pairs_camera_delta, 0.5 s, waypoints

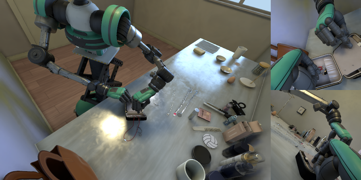R -31 65 720, 60 66 45, 75 -26 -60, 0, tips 21 44 80, 17 50 125, 6 44 74, -10 40 66, -23 39 60. L 18 108 619, -7 93 36, 97 -3 26, 0, tips 21 -44 80, 17 -48 124, 6 -44 75, -10 -40 66, -22 -38 60. Camera 621, 11 -66 -75

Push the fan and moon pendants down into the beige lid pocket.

R: position x=+0 y=+1 z=+1 rotation rx=+0.0 ry=+0.0 rz=+0.1 thumb thumb_x=+0 thumb_y=+0 thumb_z=+0 index index_x=+1 index_y=-5 index_z=-2 middle middle_x=+0 middle_y=+0 middle_z=+1 ring ring_x=+0 ring_y=+0 ring_z=+0 little little_x=+0 little_y=+0 little_z=+0 | L: position x=+0 y=+22 z=+6 rotation rx=+0.2 ry=+0.4 rz=-0.3 thumb thumb_x=+0 thumb_y=-1 thumb_z=+0 index index_x=+0 index_y=+0 index_z=+0 middle middle_x=+0 middle_y=+0 middle_z=+0 ring ring_x=+0 ring_y=+0 ring_z=+0 little little_x=+0 little_y=+0 little_z=+0
